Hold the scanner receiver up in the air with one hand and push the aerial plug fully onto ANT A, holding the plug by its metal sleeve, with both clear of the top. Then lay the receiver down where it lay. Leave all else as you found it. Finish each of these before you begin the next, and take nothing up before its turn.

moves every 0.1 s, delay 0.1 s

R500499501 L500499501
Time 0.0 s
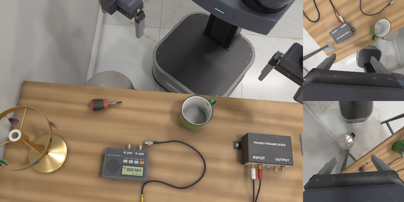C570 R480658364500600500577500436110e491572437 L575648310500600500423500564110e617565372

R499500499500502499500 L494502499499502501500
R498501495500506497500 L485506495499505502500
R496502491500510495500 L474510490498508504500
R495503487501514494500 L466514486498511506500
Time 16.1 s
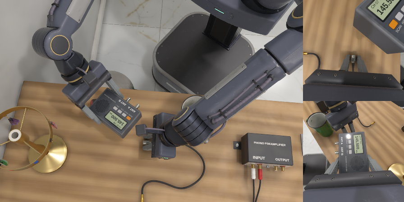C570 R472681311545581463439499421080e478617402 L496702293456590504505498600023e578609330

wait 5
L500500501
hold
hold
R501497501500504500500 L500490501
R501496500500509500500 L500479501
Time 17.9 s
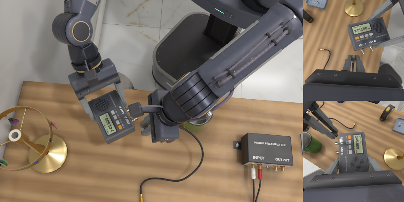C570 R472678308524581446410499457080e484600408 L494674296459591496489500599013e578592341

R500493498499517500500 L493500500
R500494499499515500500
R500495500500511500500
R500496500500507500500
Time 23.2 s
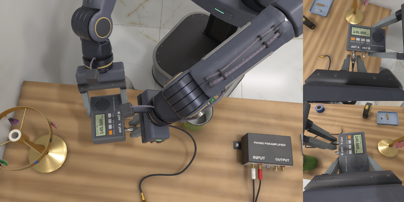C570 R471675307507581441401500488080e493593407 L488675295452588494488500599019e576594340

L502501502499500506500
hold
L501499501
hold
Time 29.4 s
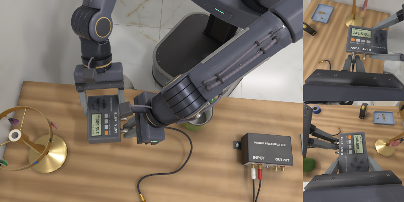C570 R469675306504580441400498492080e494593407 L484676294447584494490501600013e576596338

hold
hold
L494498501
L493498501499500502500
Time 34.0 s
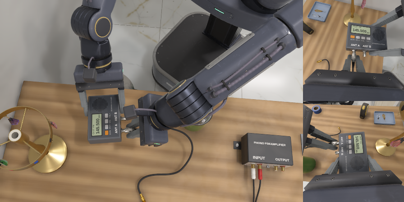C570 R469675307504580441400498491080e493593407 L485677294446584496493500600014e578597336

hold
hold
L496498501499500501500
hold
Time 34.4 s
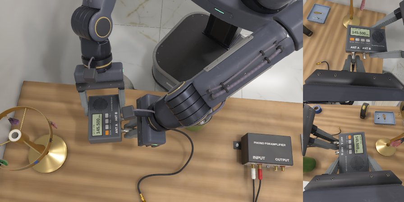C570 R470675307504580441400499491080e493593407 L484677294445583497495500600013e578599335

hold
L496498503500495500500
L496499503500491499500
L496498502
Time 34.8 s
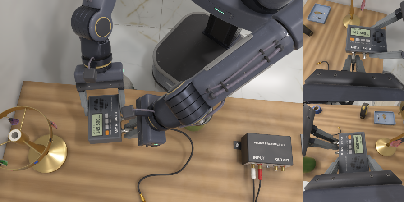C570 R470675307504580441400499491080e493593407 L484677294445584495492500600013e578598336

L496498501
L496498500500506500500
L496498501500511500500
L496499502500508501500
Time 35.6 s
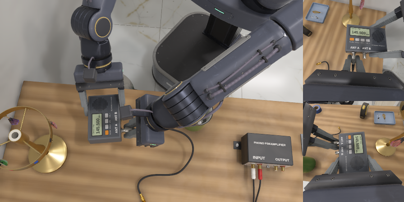C570 R469675307504581441400498491080e493593407 L484677295447585497494500600013e577598336

L496498500500498502500
L496498500500506501500
L496498501500511500500
L495499503500508500500
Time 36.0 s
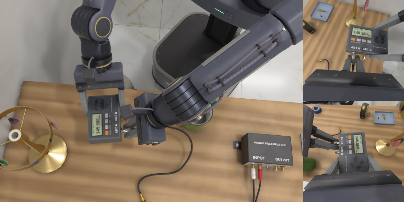C570 R470675306504580441400498491080e493593407 L484677294446584494490500600013e577597337

L495499504
L495498504499495502500
L495498503500489502500
L495498502500491502500
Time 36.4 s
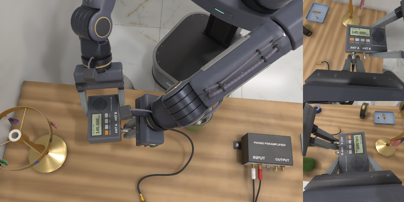C570 R469675307504581441400498491080e493593407 L484677295447584496494500600013e577598336

L495498500500498501500
L495498500500506500500
L496498501500511500500
L495499503500508501500
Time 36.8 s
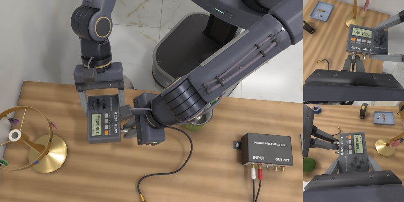C570 R469675307504580441400498492080e494593407 L484677294447585495490500600013e576598337

L495498504
L495498504499495502500
L495498503499489502500
L495498502500491502500
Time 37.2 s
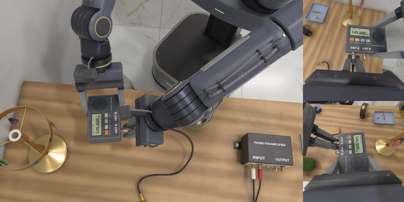C570 R469675307504580441400498491080e493593407 L484677295447584497494500600013e577598336

L495498500500498501500
L495498500500506501500
L495498501500511500500
L495499503500508500500
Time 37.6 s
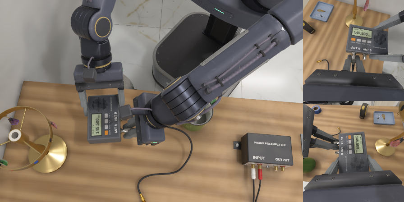C570 R469675307504580441400498492080e493593407 L484677294447584495490500600013e577598337

hold
L495498504499498502500
L495498502499495502500
L495498502500496502500
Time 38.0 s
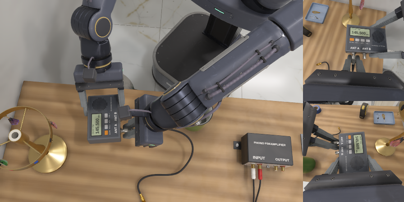C570 R469675307504580441400498491080e493593407 L483677294447585497496500600013e577599336

hold
hold
L495498503500496501500
L495498503500493501500
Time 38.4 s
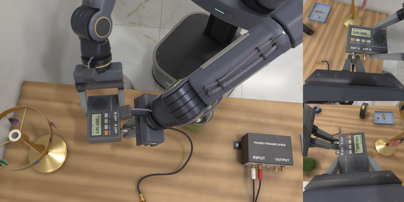C570 R469675307504580441400498491080e493593407 L483677294446584496492500600013e577598336

L495498502500495502500
L495498501500499502500
L495498500500507501500
L495498501499513500500
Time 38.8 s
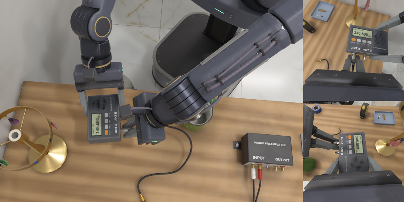C570 R469675307504580441400498491080e493593407 L483677294446584493486500599013e576597338

L495499502499511500500
L495499504500503501500
L495498505500493502500
L495498503500487502500
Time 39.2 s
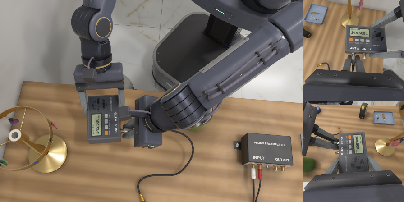C570 R469675307504580441400498492080e494593407 L483677294447585499498500600013e577600335

L495498502500490502500
L495498500500497501500
L495498500500507501500
L495498501500513500500
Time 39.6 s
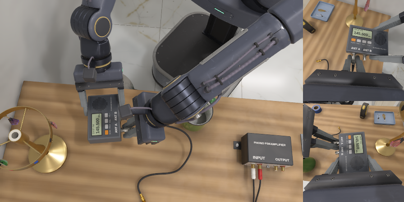C570 R469675307504580441400498491080e493593407 L483677294447584493487500599013e576597338

L496499502499511501500
L495499504499503501500
L495498504500493502500
L495498504500487502500
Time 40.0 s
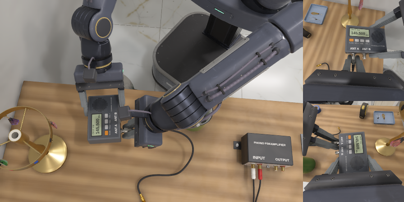C570 R469675307504580441400498492080e494593407 L483677294447585499499500600013e577600335

L495498502500489502500
L495498500500497501500
L495498500500507501500
L496499501500513500500
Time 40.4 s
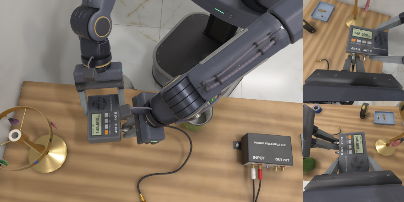C570 R469675307504580441400498491080e493593407 L483677294446584493486500599013e576597338

L496498502500511500500
L495498504499503501500
L495498504499493502500
L495498504500487502500
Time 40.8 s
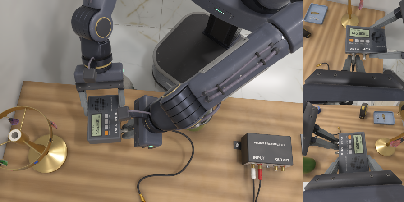C570 R469675307504580441400498492080e494593407 L483677294447585499498500600013e577600335

L495498502500489502500
L495498500500497501500
L495498500500507501500
L496499501500514501500
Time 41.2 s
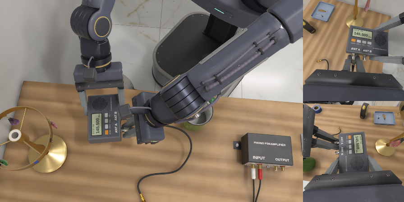C570 R469675307504580441400498491080e493593407 L483677294447584492486500599013e576597338

L496499502499511501500
L495499504499503501500
L495498504500493501500
L495498503500487502500
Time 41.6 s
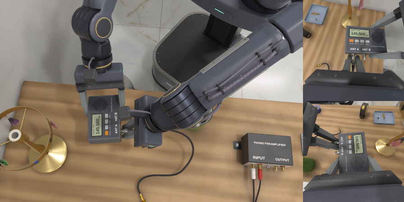C570 R469675307504580441400498492080e494593407 L483677294446584499498500600013e577600335

L495498502500489502500
L496498500500497501500
L495498500500507500500
L495499501500514500500
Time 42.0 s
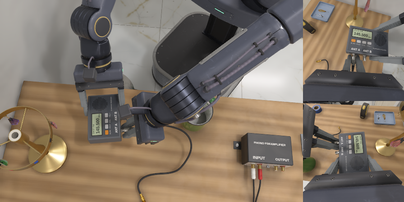C570 R469675307504580441400498491080e493593407 L483677294446584492486500599013e576597338

L496499503500511501500
L496499504499503501500
L495498504499493501500
L495498503500487502500
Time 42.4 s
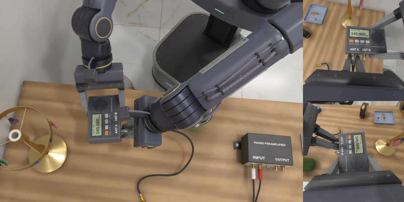C570 R470675307504581441400498491080e494593407 L483677294447585499498500600013e576600335

L495498502500490502500
L496498500
L496498500500507501500
L496498501500513501500
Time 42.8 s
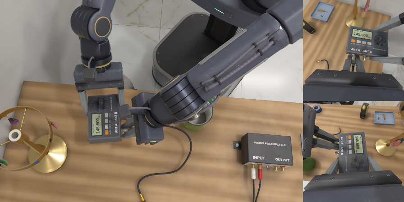C570 R469675307504580441400498491080e493593407 L483677294447584492486500599013e576597338

L496498501500507501500
L495499502499497501500
L495498503
hold
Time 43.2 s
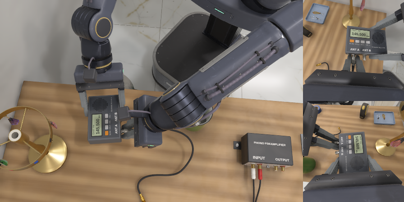C570 R469675306504580441400498491080e493593407 L483677294446584497494500600013e576599336

L496498502500499501500
hold
hold
L501498502500499500500
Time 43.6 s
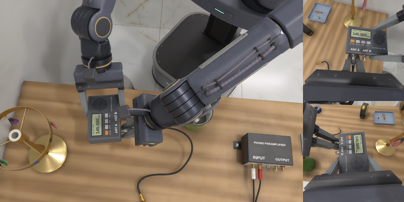C570 R469675307504580441400499491080e493593407 L483677294446584495492500600013e576598336

L505499502500498499500
L506499502500497499500
L505499502500498499510
L503499502500499499506
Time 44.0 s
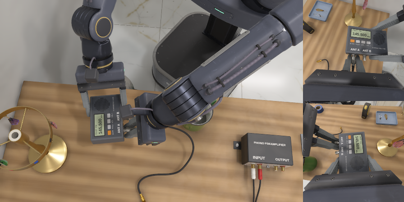C570 R471675307506580441401499489080e493593407 L485677295448585494489500599013e577597337

hold
hold
hold
L503497501500500501500
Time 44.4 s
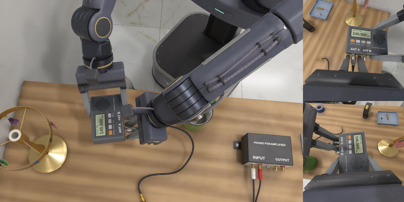C570 R471675307507581441401500488080e493593407 L485677295448585494488500599023e577596338

L505496502500500501481
hold
hold
L501499501
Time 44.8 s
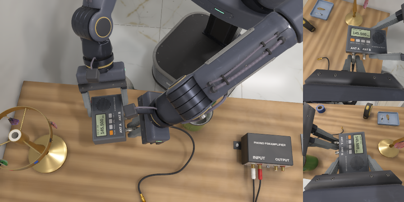C570 R472675307508580441401500487080e493593407 L486676295448585494488500599014e578595338

hold
hold
L499499501
L497499501
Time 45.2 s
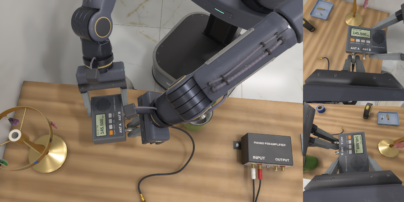C570 R472675307508580441401500487080e493593407 L486676295448585494489500599013e578596338

L495498500499498501500
L495498500499497502500
L494498500500504501500
L493498500500512501500
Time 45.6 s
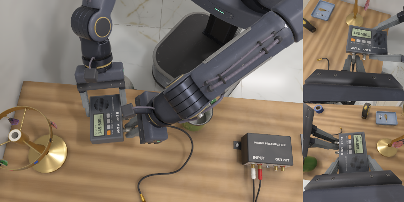C570 R470675307506580441401499489080e493593407 L485676295447585493487500599013e577596338

L494498502500511501500
L495498504499504501500
L495498505499494502500
L495498504499488502500
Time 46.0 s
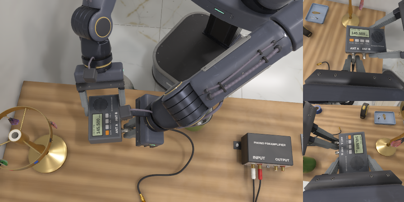C570 R470675307505580441400499491080e493593407 L484676295447585498496500600013e577599336

L496498502500490502500
L496498500500497501500
L496498499500507501500
L496498500500514500500
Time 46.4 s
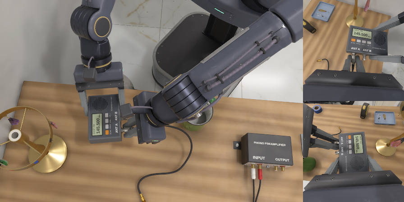C570 R470675307505580441400499490080e493593407 L484676294447584493487501599013e577596338

L496498503500511500500
L496498504500503501500
L496498505499493502500
L496498504499487502500
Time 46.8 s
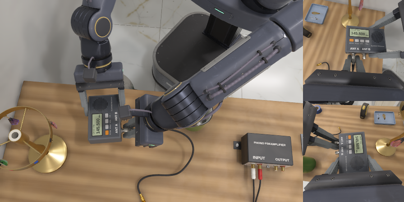C570 R470675307504580441400499491080e493593407 L484676295447584498497500600013e577599335

L496498502500490502500
L496498500500498501500
L496498500500507501500
L496498501500514500500
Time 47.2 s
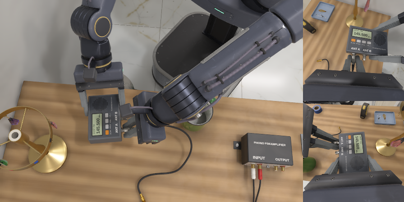C570 R470675307505580441400499491080e493593407 L484676294447584493487501599013e577596338

L496498503500511500500
L496498504
L495498505499494502500
L496498504500487502500
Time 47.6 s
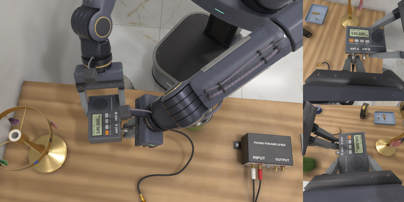C570 R470675307504580441400499491080e493593407 L483676295447585498497500600013e577599335

L496498502500489502500
L496498500500497501500
L496498500500507501500
L496498500500514500500
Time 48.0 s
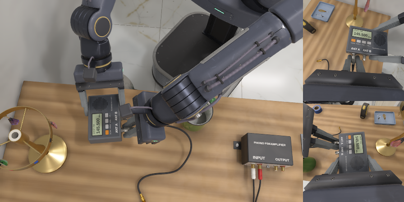C570 R470675307504580441400499491080e493593407 L483676294447584493487500599013e577596338

L496498502500511500500
L496498504499503501500
L496498505499493502500
L496498504500487502500
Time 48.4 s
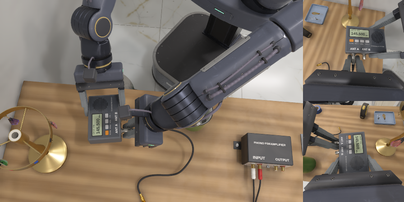C570 R470675307504580441400499491080e493593407 L483676295446584498497500600013e577600335

L496498502500490502500
L496498500500497501500
L496498500500507500500
L496498501500514500500
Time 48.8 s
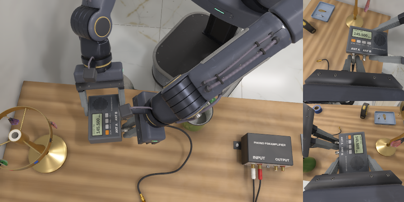C570 R470675307505580441400499491080e493593407 L483676294447584493487500599013e577596338

L496498502500511501500
L496498504499503501500
L496498505499494502500
L495498504500487502500
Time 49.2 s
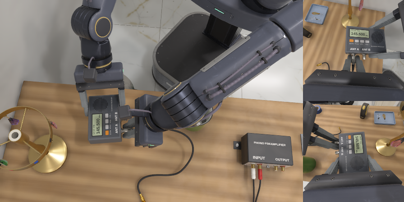C570 R470675307505580441400499491080e493593407 L483676295447584498497500600013e577600335

L496498501500489502500
L496498500500497501500
L496498500500507500500
L496498501500513500500
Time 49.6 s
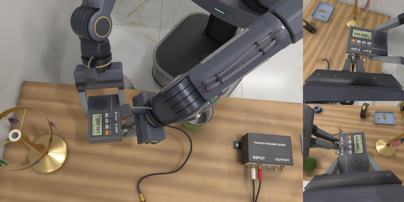C570 R470675307504580441400499491080e493593407 L483676294446584493487500599013e576596338

L496498502499507501500
L496498503499498502500e500502499
hold
L496498502500498501500
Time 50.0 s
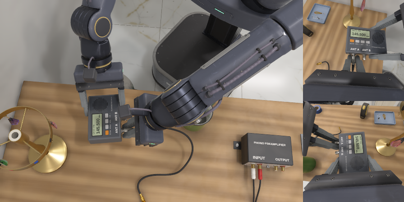C570 R470675307505580441400499491080e493593407 L483676295446584496493500600013e577599336

hold
hold
hold
hold
L496498503505500501500
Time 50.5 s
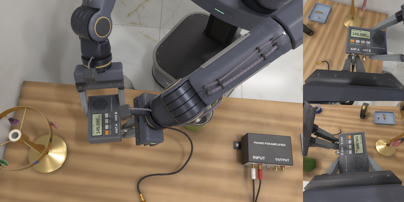C570 R470675307504580441400499491080e493593407 L483676294446584496492500600013e577599336

L496498504512500502500
L495498504516501502500
L495498503515501502500
L495498503504500502500
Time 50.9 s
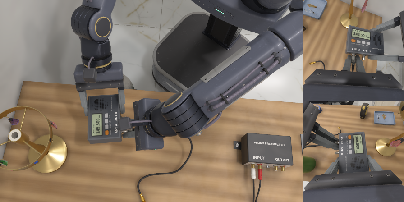C570 R469675307504580441400498491080e493593407 L483676295446583510493483598013e577604333

L495498502492499501500
L495498501484499500500
L495498500481500499500
L496498499480500499500
